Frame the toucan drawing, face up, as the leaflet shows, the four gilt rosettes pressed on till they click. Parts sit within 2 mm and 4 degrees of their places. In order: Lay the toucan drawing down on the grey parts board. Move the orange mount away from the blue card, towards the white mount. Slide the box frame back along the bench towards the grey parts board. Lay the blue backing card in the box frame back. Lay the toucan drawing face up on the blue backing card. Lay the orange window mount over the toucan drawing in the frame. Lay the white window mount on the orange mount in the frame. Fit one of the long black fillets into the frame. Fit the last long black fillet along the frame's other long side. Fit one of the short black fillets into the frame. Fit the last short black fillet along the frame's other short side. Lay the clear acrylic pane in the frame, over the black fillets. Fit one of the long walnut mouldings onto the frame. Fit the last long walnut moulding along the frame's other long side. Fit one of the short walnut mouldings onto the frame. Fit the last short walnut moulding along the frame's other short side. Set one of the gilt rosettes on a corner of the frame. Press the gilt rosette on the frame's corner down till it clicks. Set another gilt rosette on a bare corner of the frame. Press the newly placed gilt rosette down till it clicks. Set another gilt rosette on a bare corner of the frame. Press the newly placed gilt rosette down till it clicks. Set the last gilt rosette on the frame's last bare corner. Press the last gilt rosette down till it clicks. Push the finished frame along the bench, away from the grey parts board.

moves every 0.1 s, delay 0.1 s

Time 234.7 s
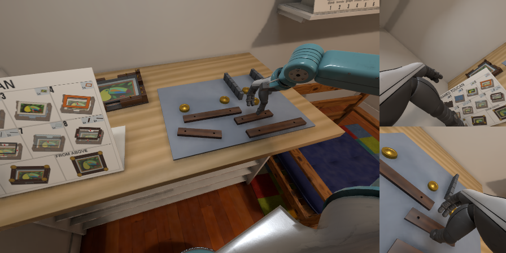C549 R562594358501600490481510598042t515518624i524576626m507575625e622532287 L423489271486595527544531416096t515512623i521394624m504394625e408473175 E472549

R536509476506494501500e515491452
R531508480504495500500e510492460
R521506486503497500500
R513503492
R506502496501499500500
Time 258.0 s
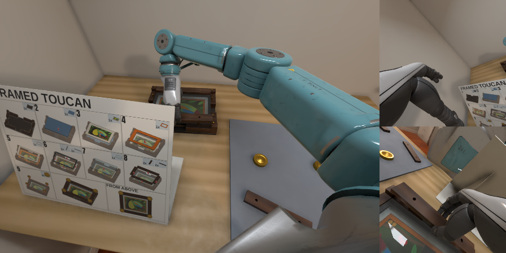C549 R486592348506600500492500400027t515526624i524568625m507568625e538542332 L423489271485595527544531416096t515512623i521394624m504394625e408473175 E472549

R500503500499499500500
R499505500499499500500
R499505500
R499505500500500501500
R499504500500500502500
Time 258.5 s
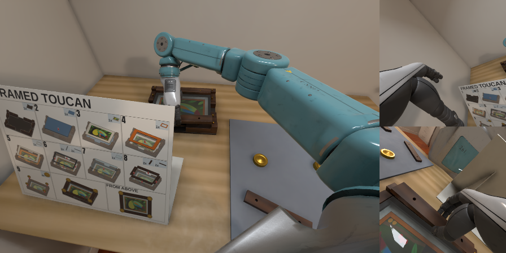C549 R486593348506600499493499400027t515526624i523568625m507568625e536543332 L423489271485595527544531416096t515512623i521394624m504394625e408473175 E472549

R500504500500500503500
R500503500500500503500
R501503500500500503500
R501503500
R501504500e502498501
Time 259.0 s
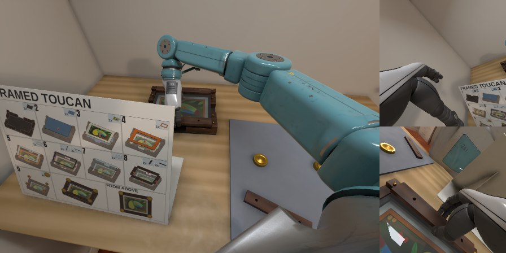C549 R486595348501600499493499400027t515526624i524568625m507568625e539544332 L423489271485595527544531416096t515512623i521394624m504394625e408473175 E472549

R500505500
R500504500
R500504500
R500503500
R500502500
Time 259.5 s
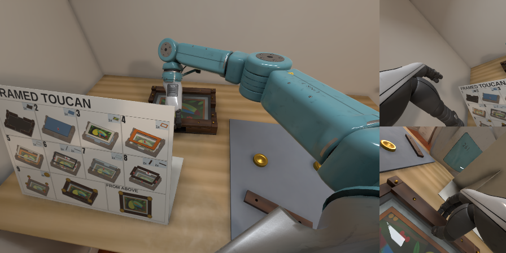C549 R486598348501600499493499400027t515526624i523568625m507568625e539544332 L423489271485595527544531416096t515512623i521394624m504394625e408473175 E472549

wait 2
Rt501508498i500496499m500496499
Rt500499500i500499500m500499500
Ri500501500m500501500
Rt500499500i500502500m500502500
Rt500499500i500503500m500503500
Rt500498500i500503500m500503500
Rt500494500i500505500m500505500
Rt500493500
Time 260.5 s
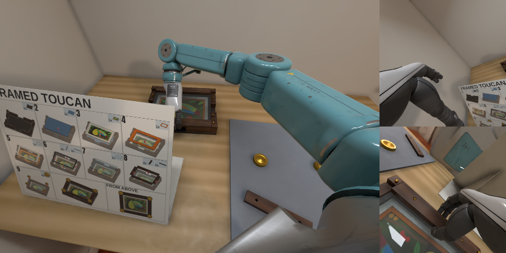C549 R486598348501600499493499400033t515523624i524571625m507571625e539544332 L423489271485595527544531416096t515512623i521394624m504394625e408473175 E472549

Rt500493500
Rt500495500
R500498500
R500493500
R500485500t500501500
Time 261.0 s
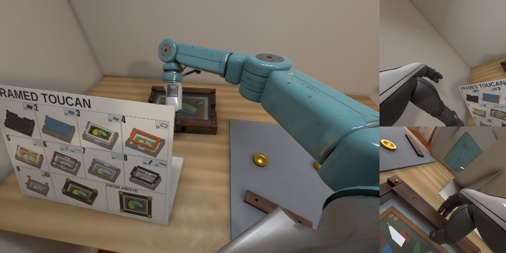C549 R486598348501600499493499400044t515516624i524575625m507575625e539544332 L423489271485595527544531416096t515512623i521394624m504394625e408473175 E472549

R500476500t500502500
R500473500t500503500
R500478500
R500487500
R500494500
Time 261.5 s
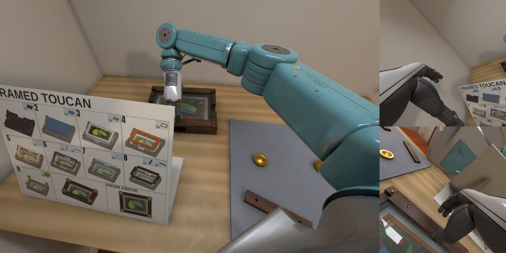C549 R486587348501600499493499400042t515518624i524575625m507575625e540540333 L423489271485595527544531416096t515512623i521394624m504394625e408473175 E472549

hold
hold
B500501499
B501509489
B503523472
B506538454
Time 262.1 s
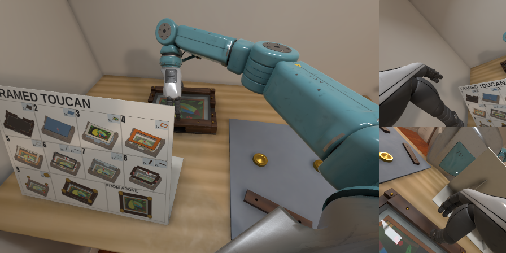C549 R486585348501600499493499400042t515518624i524575625m507575625e539539331 L423489271485595527544531416096t515512623i521394624m504394625e406473176 E472549

B508546445
B508546445
B506538454
B503524470
B501509488
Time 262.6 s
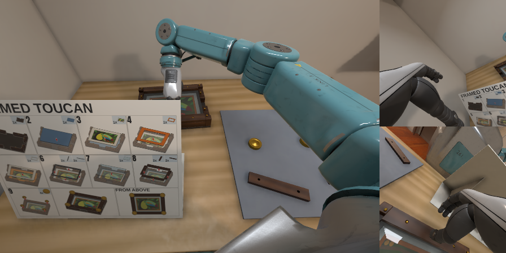C549 R486585348501600499493499400042t515518624i524575625m507575625e540539333 L423489271486595527544531416096t515512623i521394624m504394625e409473175 E472549

hold
hold
hold
hold
hold
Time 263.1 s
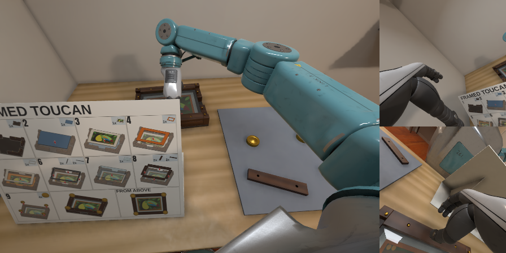C549 R486585348501600499493499400042t515518624i524575625m507575625e540539333 L423489271485595527544531416096t515512623i521394624m504394625e408473175 E472549

hold
R507501495
R515503489500501500500
R526505482500503500500
R535506476500504500500
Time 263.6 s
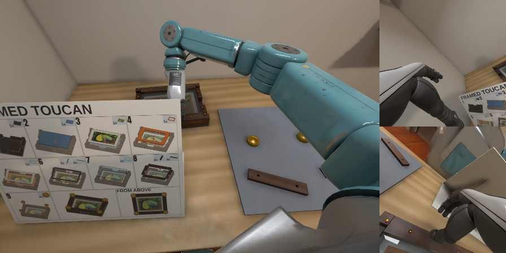C549 R490586345501600499492499400042t515518624i524575625m507575625e545540333 L423489271486595527544531416096t515512623i521394624m504394625e408473175 E472549

R541507472500504500500
R543507470500503500500e557503491
R543507470499503500500e554500488
R542507470499504500500e552500484
R542508470499504500500e550500480
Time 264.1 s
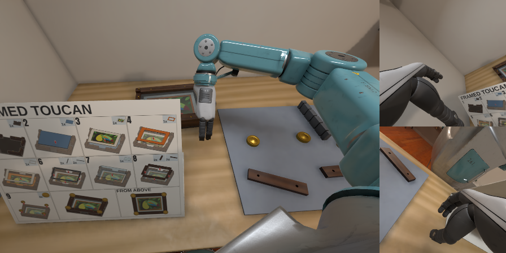C549 R514590328501600500485500401042t515518624i524575625m507575625e579543328 L423489271486595527544531416096t515512623i521394624m504394625e408473175 E472549

R542507470499504500500
R543507470499504500500
R543507471499503500500
R542507471500503500500
R542508471500504500500
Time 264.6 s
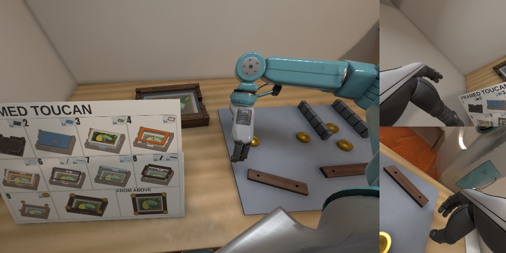C549 R534594314500600500479500402042t515518624i524575625m507575625e599541317 L423489271486595527544531416096t515512623i521394624m504394625e408473175 E472549

R542508470499504500500
R541507471499503500500
R536506474500503500500
R530505479500503500500
R521503485
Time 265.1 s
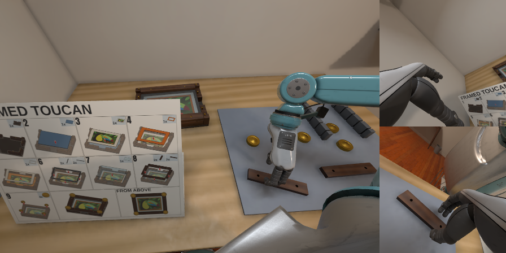C549 R555598299500600501472501404042t515518624i524575625m507575625e618533296 L423489271486595527544531416096t515512623i521394624m504394625e408473175 E472549

R513502491
R506501496
hold
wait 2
R500500501500501500500
R500501500
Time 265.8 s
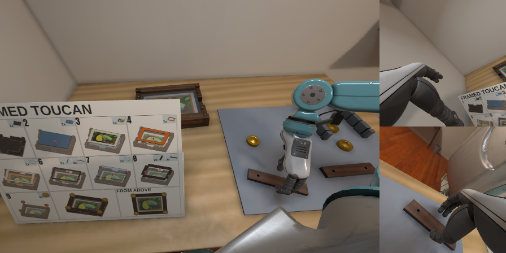C549 R560598296500600500471500404042t515518624i524575625m507575625e621530288 L423489271485595527544531416096t515512623i521394624m504394625e408473175 E472549

R500506500
R499511500
R499514501
R500513500
R500508500
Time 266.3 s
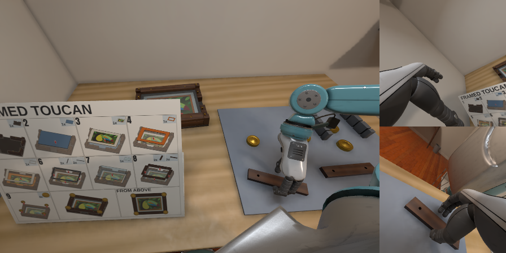C549 R559602296500600500471500404042t515518624i524575625m507575625e621530289 L423489271485595527544531416096t515512623i521394624m504394625e408473175 E472549

hold
hold
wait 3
R499500501
hold
hold
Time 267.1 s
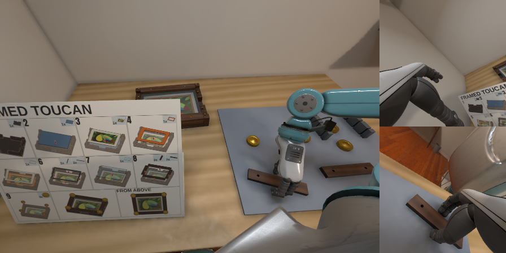C549 R559604296500600500471500404042t515518624i524575625m507575625e620531290 L423489271485595527544531416096t515512623i521394624m504394625e408473175 E472549

hold
Rt500504500i500496500m500495500
hold
Rt500504500i500495500m500495500
Rt500504500i500496500m500495500
Ri500496500m500495500
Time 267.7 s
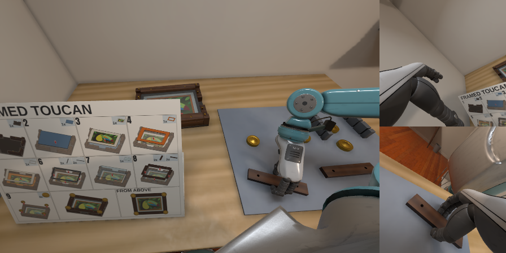C549 R559604296500600500471500404033t515522624i524571625m507570625e620531290 L423489271485595527544531416096t515512623i521394624m504394625e408473175 E472549

Rt500504500i500496500m500495500
Rt500499500i500496500m500501500
Rt500501500i499500500m500499500
Rt500507499i500498500m499496499
Rt501514497i499496498m499493497
Rt501517496i499493498m499492497
Rm500492497
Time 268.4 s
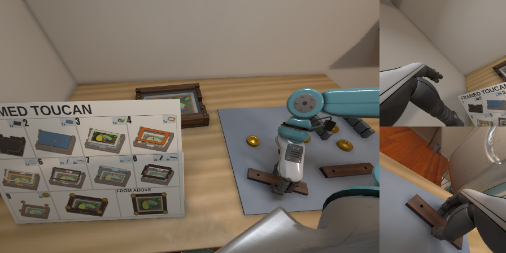C549 R559604296500600500471500404027t515524624i523567625m506567625e620531290 L423489271485595527544531416096t515512623i521394624m504394625e408473175 E472549

R500497500i499492498m500491497
R499492501499501500500
R497484505499503500500
R494475511500506500500
R489470518500509499500
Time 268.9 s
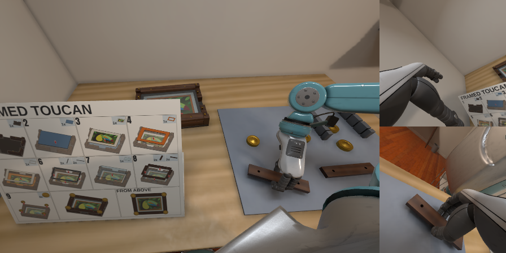C549 R558598298500600500466500406027t515524624i523567625m506566625e621530290 L423489271485595527544531416096t515512623i521394624m504394625e408473175 E472549

R484470526499512499500
R480475533499515500500
R477483538499516500500
R475491541499516499500
R473496544500516499500
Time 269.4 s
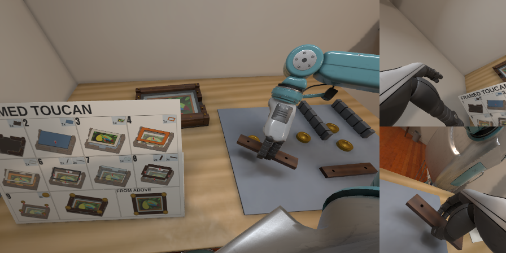C549 R549587314501600498446499416027t515524624i523567625m506566625e617533297 L423489271485595527544531416096t515512623i521394624m504394625e408473175 E472549

R472499545500517499500e479510528
R472500545500517499500e477508527
R473501545500516500500e476505526
R473501545500516500500
R473501545500517499500
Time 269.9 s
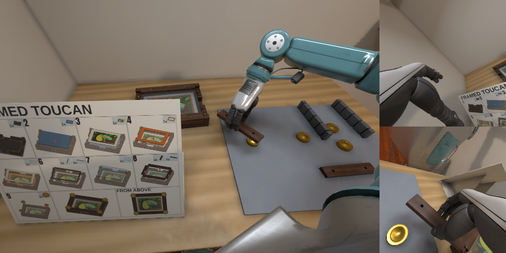C549 R533586339501600495421498438027t515524624i523567625m506566625e602538314 L423489271485595527544531416096t515512623i521394624m504394625e408473175 E472549

R472500545500517499500
R473500545501516499500
R473501545501516499500
R473504545500517499500
R473507545500517500500e464501517
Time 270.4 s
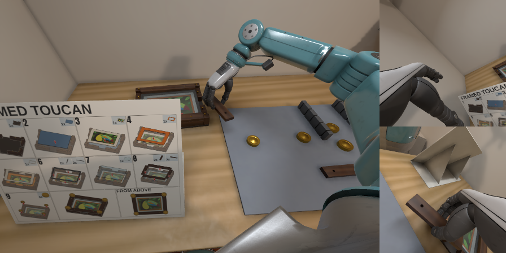C549 R520586360502600493408499462027t515524624i523567625m506566625e589541323 L423489271485595527544531416096t515512623i521394624m504394625e408473175 E472549

R476509541501515500500t500516496m500492498
R479510535501513499500
R484510527501510499500
R490507519501507499500
R495504510501504500500
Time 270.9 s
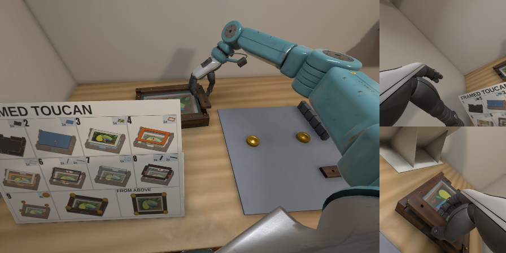C549 R508591379501600492401500484027t515525624i523567625m507567626e571542331 L423489271485595527544531416096t515512623i521394624m504394625e408473175 E472549

hold
R500501501
hold
hold
R500501500501500500500
R499503499503500500500
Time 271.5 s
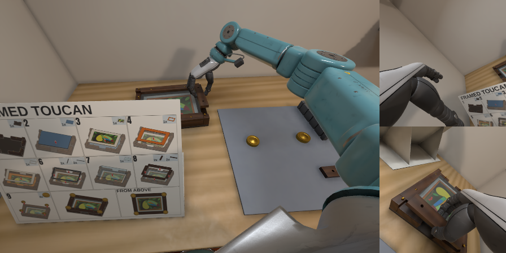C549 R507592380501600493401500486027t515525624i523567625m507567626e569543331 L423489271485595527544531416096t515512623i521394624m504394625e408473175 E472549

R499505499
R499505500
R499505501501500500500
R499504501503500500500
R500504500504500500500
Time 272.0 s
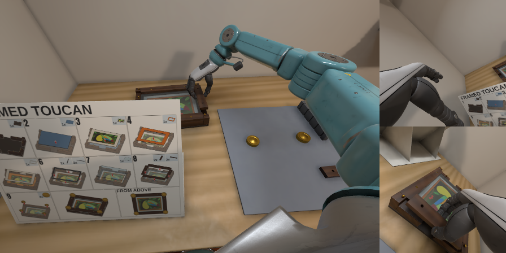C549 R507594380501600496401500486027t515525624i523567625m507567626e570544331 L423489271485595527544531416096t515512623i521394624m504394625e408473175 E472549

R501503500504500500500
R501503499504500501500
R501504499
R501505500501500500500
R500505501
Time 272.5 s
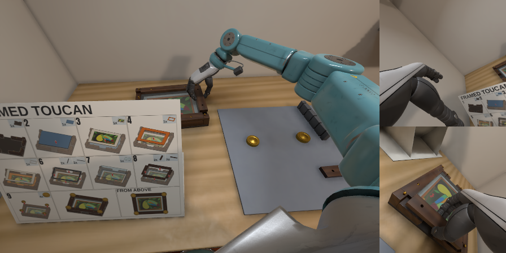C549 R507596380500600502401500486027t515525624i523567625m507567626e573545330 L423489271485595527544531416096t515512623i521394624m504394625e408473175 E472549

R500505500
R500505500
R500504500
hold
hold
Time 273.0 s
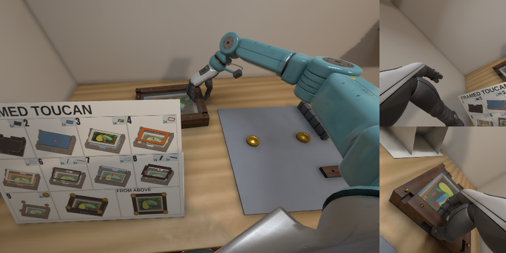C549 R507598380500600503401500486027t515525624i523567625m507567626e573546330 L423489271485595527544531416096t515512623i521394624m504394625e408473175 E472549

hold
Rt501509498i500496499m499495498
Rt500501500i500499500m500499500
Rt500499500i500501500m500501500
Rt500499500i500502500m500502500
Rt500498500i500503500m500503500
Rt500498500i500503500m500503500
Rt500494500i500507500m500509500
Rt500496500i500508500m500509500
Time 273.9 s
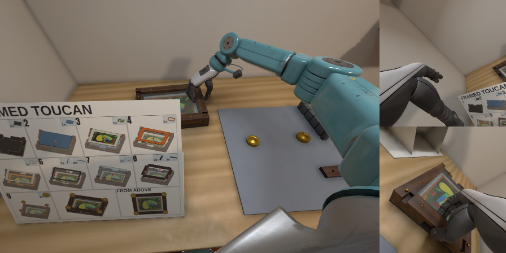C549 R507598380500600503401500486035t515520624i524571625m507571626e573546330 L423489271485595527544531416096t515512623i521394624m504394625e408473175 E472549

Rt500498500i500508500m500509499
Ri500506500
R500498500m500502500
R500494500m500498500
R500486501i500498501m500496501
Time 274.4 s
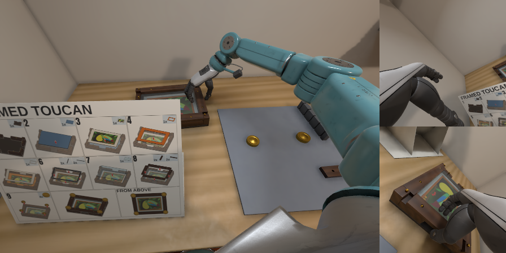C549 R507597380500600502401500486046t515518624i524579625m507579625e573545330 L423489271485595527544531416096t515512623i521394624m504394625e408473175 E472549

R500476501i500496500e501487502
R499473500i500496500
R500477500
R500486500
R500494500
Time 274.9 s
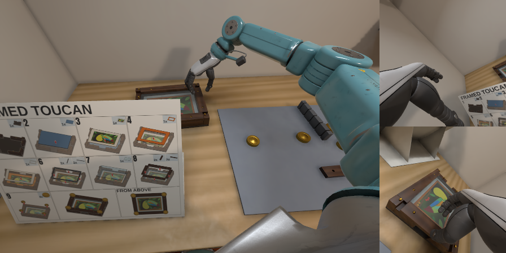C549 R507586380500600503401500486042t515518624i524575625m507575626e574540330 L423489271485595527544531416096t515512623i521394624m504394625e408473175 E472549

hold
hold
B497499497
B486498486
B470498470
B456498456
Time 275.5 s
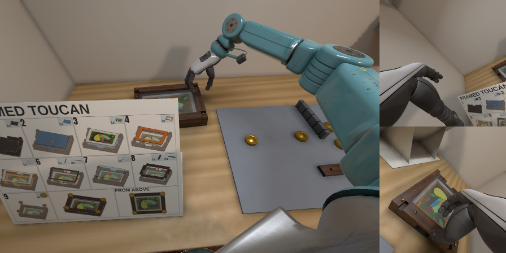C549 R507586380501600502401501486042t515518624i524575625m507575626e578540326 L423489271486595527544530416096t515512623i521394624m504394625e410473174 E472549

B449498449
R500499499 B450498450
B458499457
B472499471
B488499488
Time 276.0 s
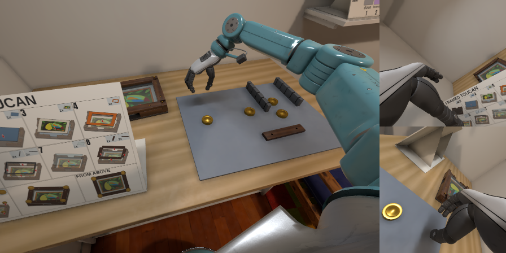C549 R507585380500600503401500486042t515518624i524575625m507575626e575540329 L423489271485595527544531416096t515512623i521394624m504394625e408473175 E472549

hold
hold
hold
hold
hold
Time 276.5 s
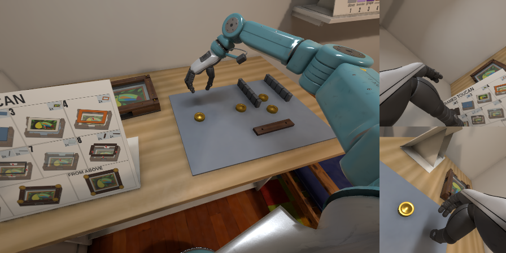C549 R507585380500600502401500486042t515518624i524575625m507575626e574540330 L423489271485595527544531416096t515512623i521394624m504394625e408473175 E472549

hold
hold
hold
R505500498500503500500
R512500495500507500500
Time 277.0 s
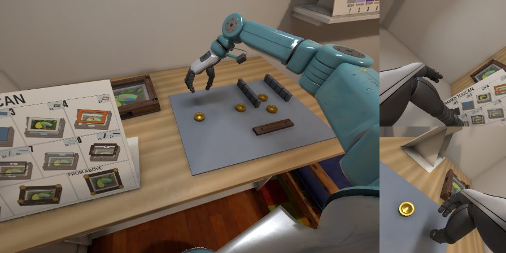C549 R507586380500600502401500486042t515518624i524575625m507575626e574540330 L423489271485595527544531416096t515512623i521394624m504394625e408473175 E472549

R522500490500512500500
R528500487500516500500
R531500485499517501500
R532500485499518501500
R532500485500518500500
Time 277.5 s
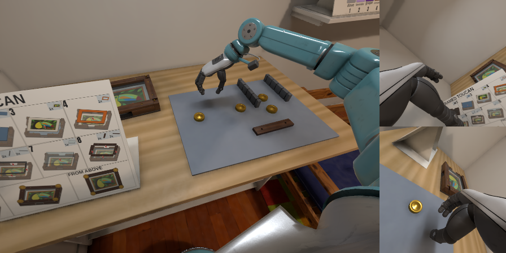C549 R518585375500600502400500509042t515518624i524575625m507575626e591539323 L423489271486595527544531416096t515512623i521394624m504394625e408473175 E472549

R532500484500518500500
R532500485499518501500
R533501485499519501500
R532503485499519500500
R532504485499518500500
